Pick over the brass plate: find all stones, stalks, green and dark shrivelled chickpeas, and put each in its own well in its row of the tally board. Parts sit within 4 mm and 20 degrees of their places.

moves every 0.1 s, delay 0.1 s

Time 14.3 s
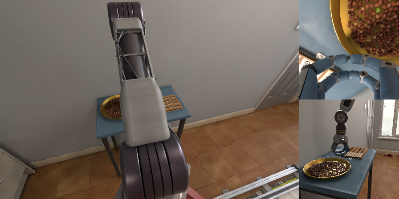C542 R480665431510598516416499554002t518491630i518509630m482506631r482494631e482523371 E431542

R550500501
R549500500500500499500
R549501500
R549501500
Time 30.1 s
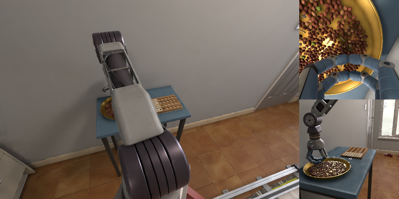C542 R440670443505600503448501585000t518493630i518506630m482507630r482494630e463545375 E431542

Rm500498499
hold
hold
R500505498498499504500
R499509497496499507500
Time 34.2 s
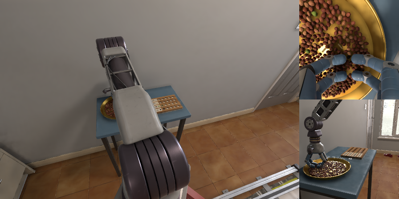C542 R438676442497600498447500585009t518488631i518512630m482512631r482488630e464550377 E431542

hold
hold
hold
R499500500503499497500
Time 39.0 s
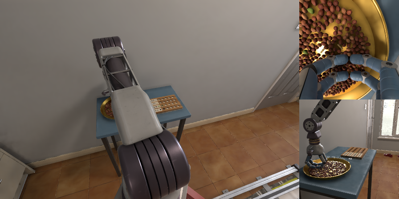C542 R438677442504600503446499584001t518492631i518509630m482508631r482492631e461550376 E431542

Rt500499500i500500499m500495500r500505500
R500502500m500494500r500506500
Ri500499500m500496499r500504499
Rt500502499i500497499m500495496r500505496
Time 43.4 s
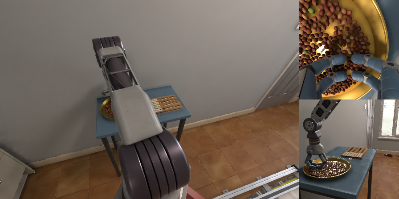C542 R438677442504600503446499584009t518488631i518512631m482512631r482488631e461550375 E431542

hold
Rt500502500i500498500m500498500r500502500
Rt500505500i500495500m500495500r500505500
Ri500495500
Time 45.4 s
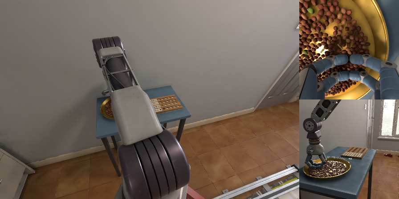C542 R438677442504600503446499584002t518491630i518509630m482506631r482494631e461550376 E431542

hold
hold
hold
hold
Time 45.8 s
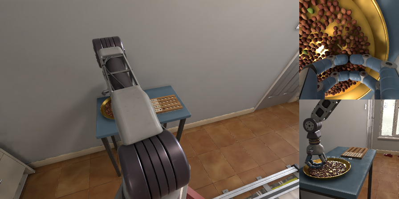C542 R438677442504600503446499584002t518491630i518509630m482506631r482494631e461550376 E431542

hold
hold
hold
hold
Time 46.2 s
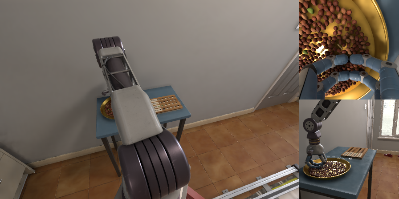C542 R438677442504600503446499584002t518491630i518509630m482506631r482494631e461550376 E431542

hold
hold
hold
hold
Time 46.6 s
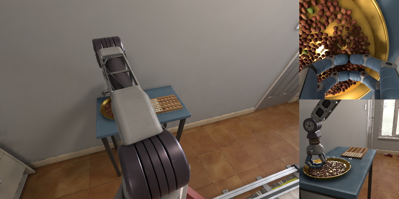C542 R438677442504600503446499584002t518491630i518509630m482506631r482494631e461550376 E431542

hold
hold
hold
hold
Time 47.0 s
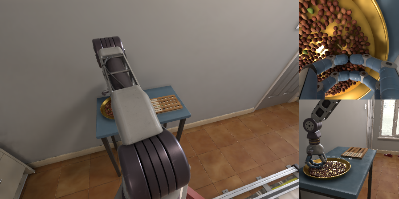C542 R438677442504600503446499584002t518491630i518509630m482506631r482494631e461550376 E431542

hold
hold
R500501500
hold
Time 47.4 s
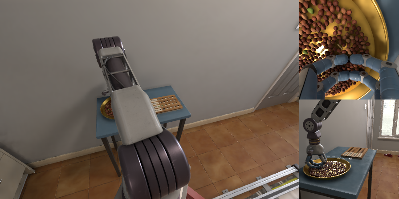C542 R438677442504600503446499584002t518491630i518509630m482506631r482494631e461550376 E431542

hold
R500499500
R500498499
R500497499
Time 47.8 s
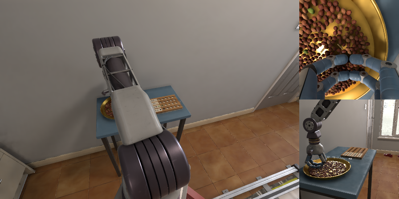C542 R438676442504600503446499584002t518491631i518509630m482506631r482494631e461550375 E431542

R500495500
R500493501
R500491501
R500489500
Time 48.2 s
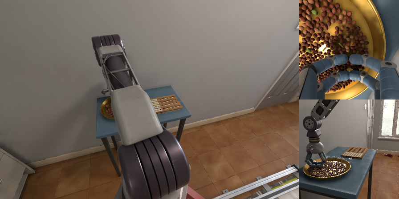C542 R438675442504600503446499584002t518491631i518508630m482506631r482494631e461548375 E431542

R500489500
R500493500
hold
hold
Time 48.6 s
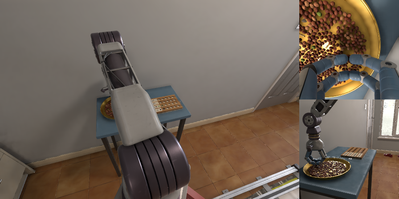C542 R438670442504600503446499584002t518491631i518508630m482506631r482494631e462545374 E431542

hold
R508498500499505500500
R517495499499510500500
R527493499500517500500
R535494499500522500500
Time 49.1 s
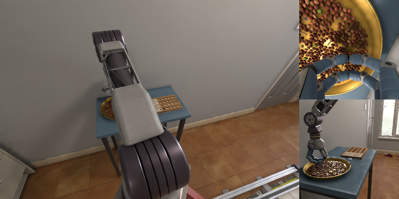C542 R441669442504600502452500588002t518491631i518508630m482506631r482494631e464543375 E431542

R543495499500525500500
R548496498500526500500
R549497498500525500500t500501499i500499500
R548497498500525500500
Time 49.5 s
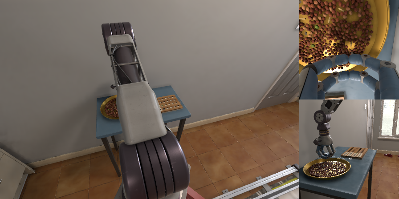C542 R457667441505600501482500598000t518492630i518507629m482506631r482494631e474537376 E431542

R548498498500526499500
R548498499500526499500
R547499498500525500500
R547499498500525500500
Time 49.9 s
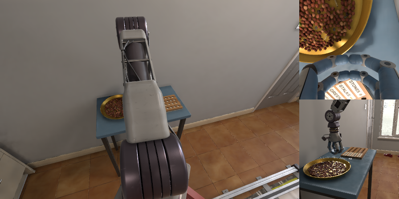C542 R480666440505600499526500597000t518492630i518507630m482506631r482494631e486534377 E431542

R546500499500525500500
R546501499500525500500r500504498
R546501499500525500500
R544502499499525500500
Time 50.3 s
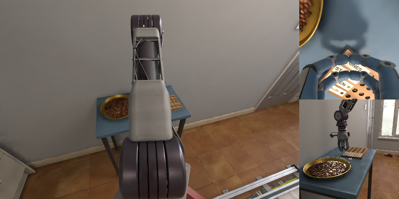C542 R501666439504600497560500580000t518492630i518507630m482506631r482494631e499533378 E431542

R539503500500521499500r500503498
R533504500500516499500m500497498
R523505500500510500500
R515505500500506500500
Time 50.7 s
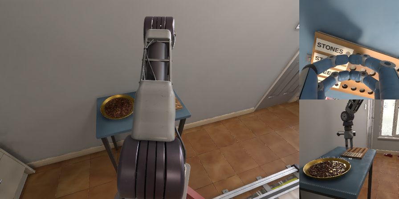C542 R516667439503600496581500559000t518492630i518507630m482506631r482494631e510534378 E431542

R507503500r500503498
Rm500497498
hold
hold
R500505501
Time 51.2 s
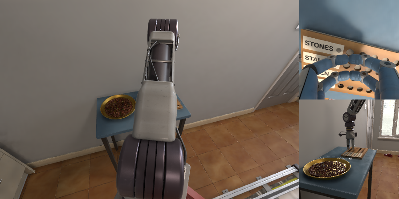C542 R522669439503600495585500552000t518492630i518507630m482506631r482494631e512536378 E431542

R500511501r500502499
R500512501
R501508501m500498499
R501505501
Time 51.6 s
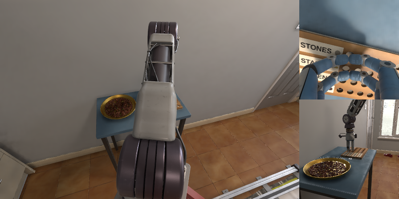C542 R522672439503600495585500552000t518492630i518507630m482506631r482494631e513538380 E431542

R500502500501499499500
R500501500m500498498r500502498
R500500500500500500500
hold
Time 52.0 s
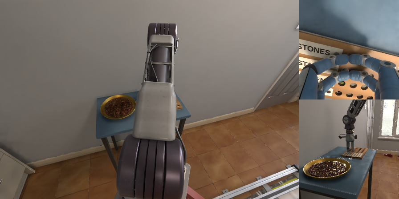C542 R522673440504600496585499553000t518492630i518507630m482507631r482494631e512539380 E431542

hold
R495496500499503500500t500504498i500494497m500492496r500507496
R488492499499507499500t500510494i500486491m500485489r500515489
R477489499499513499500t500514489i500479484m500478482r500522482
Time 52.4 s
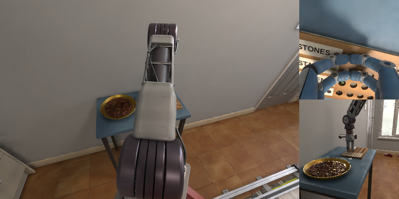C542 R522673439503600495586500551000t518493630i518506629m482506630r482494630e512539380 E431542

R467488499498517499500t500510493i500485489m500483487r500517487
R457490499497518499500t500505496i500491494m500488492r500512492
R450493500497519499500t500500499i500497498m500495497r500505497
R447495500497519500500t500497501i500502501m500501500r500499500
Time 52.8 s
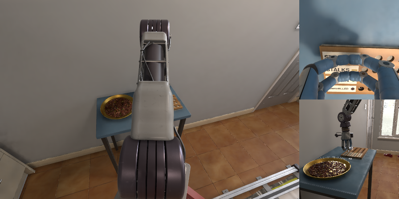C542 R508668439504600492595499530000t518495629i518505629m482505629r482495629e503536379 E431542

R447497500497519500500
R447499500497519500500t500499500i500502500
R446500501497519501500t500502498i500497498m500495497r500505497
R447501501497519501500t500509494i500488491m500487490r500513490
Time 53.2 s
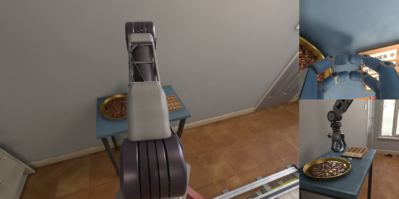C542 R484666439501599486600499502000t518492630i518507629m482507630r482493629e490539380 E431542

R449504501498518501500t500514490i500480485m500480483r500520483
R454506501498515501500t500511492i500484488m500482485r500518486
R461506500498512501500t500506496i500489493m500488492r500512492
R472508500499508501500t500502499i500495497m500494497r500506497
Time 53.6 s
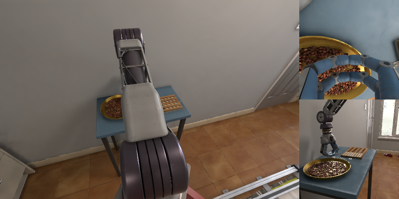C542 R464668439497599483597499478000t518494628i518505628m482505627r482495627e479544380 E431542

R482507500500504501500t500497501i500502500m500500501r500500501
R492505501t500496501i500504501m500502501r500498501
R498501500500500500500t500497501r500498501
R500500500t500502499i500498499m500497498r500502498
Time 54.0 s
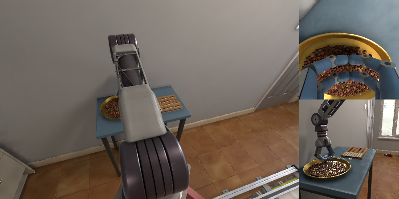C542 R453670440495598482595500468000t518492628i518506628m482506629r482494628e475549380 E431542

Rt500498502i500503503m500507502r500492502
R500501501500502500500t500495502i500506502m500511502r500489502
R496502501500511500500m500510502r500490502
R491503502500521501500t500497501i500504501m500505501r500496501
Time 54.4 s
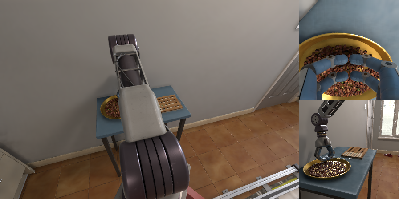C542 R453671440495598482595499468002t518491629i518508629m482509629r482490629e475549380 E431542

R489504502500524501500m500500501
R491504502500523501500t500501500m500498500r500502500
R493505501500517501500i500499500r500502500
R495505501500511500500r500502500
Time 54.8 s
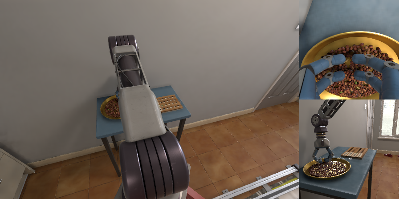C542 R449672441488598485578500438011t518486631i518513631m482516631r482484631e474550380 E431542

R497505501m500498500r500502500
R499503500500501500500
R501502500
R501502500r500501500
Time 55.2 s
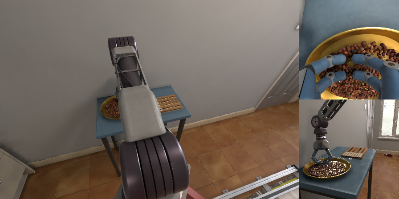C542 R448674441487598486572500430010t518487631i518513631m482514631r482486631e474551380 E431542

R501502501m500499500
R502501503r500501500
R504501504r500501500
R504500504
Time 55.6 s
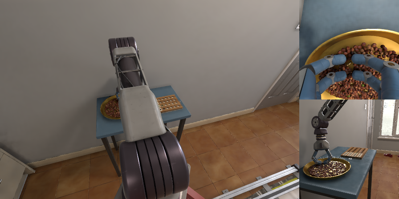C542 R448675442487598486572500431009t518487631i518513631m482513631r482487630e474552380 E431542

R504500504
R504500503
R504498501
R503494499t500502500i500498500m500498500r500501500
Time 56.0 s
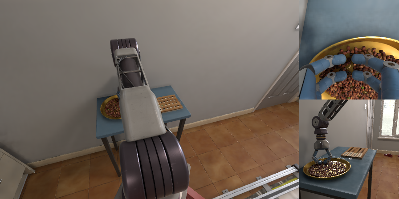C542 R450675443487598486572500431009t518487631i518513631m482513631r482488630e476553381 E431542

R503491497t500505500i500495500m500495500r500505500
R503491495m500495500
R503493496t500504500i500495500m500495500r500505500
R502496497t500504500i500495500m500495500r500505500
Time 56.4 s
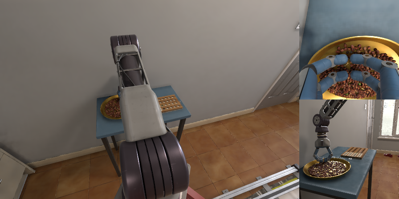C542 R451672442487598487572500431002t518491631i518509631m482509631r482491631e476549380 E431542

Rt500500499i500498499m500497499r500502499
R500500499t500506496i500490494m500490494r500510494
Rt500503498i500494497m500494497r500506497
Rt500502499i500497499m500496498r500503499
Rr500503499
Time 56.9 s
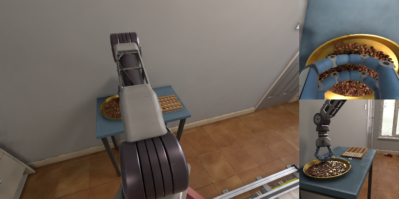C542 R452671441487598486572500431000t518494630i518505630m482506630r482494630e477547380 E431542

R502503498501499498500
R503507497503497497500m500497498r500503498
R502507498503498497500
R501505499r500502498
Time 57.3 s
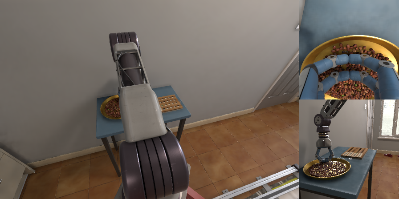C542 R453672441489599488573500432000t518493630i518506631m482506631r482494631e476547380 E431542

R500504499t500501499i500498498m500497498
R500503500500499500500
R501502501m500498498
R502502501
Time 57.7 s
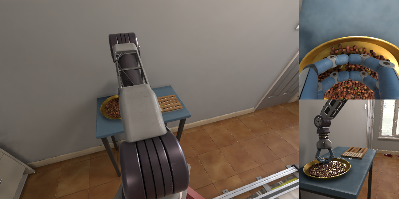C542 R453674440491599489574499433000t518493630i518506630m482506631r482493630e475547380 E431542

R502502501
R502502501
R502501501t500504498i500494497m500494497r500506497
R502502501t500510494i500485490m500485490r500515490
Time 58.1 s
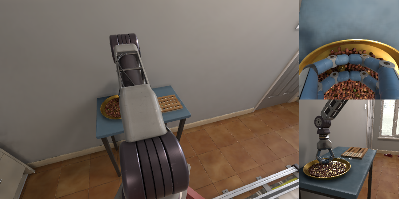C542 R454675441491599489574500433000t518493630i518506630m482506630r482493630e476548380 E431542

R502502501t500515489i500478483m500477482r500522483
R502502501t500515489i500478482r500522483
Ri500478483
R501502501m500478483
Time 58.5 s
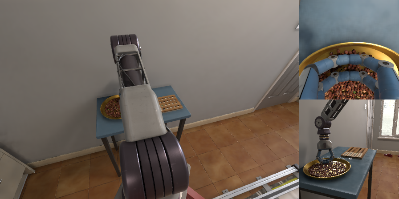C542 R455676441491599489574499433000t518495629i518505629m482505629r482495629e476549380 E431542

hold
R500500500
R500497500
R501495500
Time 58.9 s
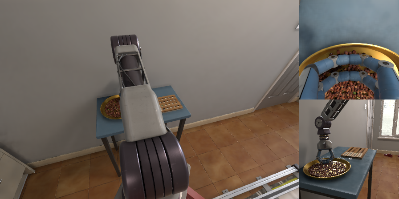C542 R455676441491599489574500433000t518495629i518505629m482505629r482495629e477549380 E431542

R501493500
R500491501
R498491502
R497493503
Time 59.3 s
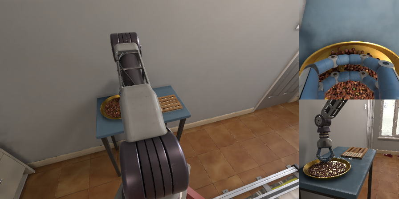C542 R455672442491599489574500433000t518495629i518505629m482505629r482495629e477547380 E431542

R498496502i500479483
Rt500510493i500484488m500483488r500517488
Rt500505495i500489492m500489492r500511492
Rt500501498i500496497m500495497r500505497
Rt500498500i500501500m500500499r500499500
Rt500498500i500502500m500501499
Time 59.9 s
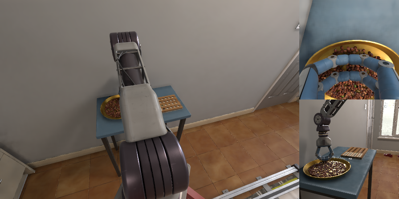C542 R454671442491599489574500433000t518493629i518505629m482505630r482494629e477546380 E431542

Rm500500499
hold
Rt500503498i500495497m500494497r500506497
Rt500510494i500486490m500486490r500514490
Rt500515490i500479484m500479483r500521483
Rt500511493i500484489m500483487r500517487
Rt500506496i500489493m500489493r500510493
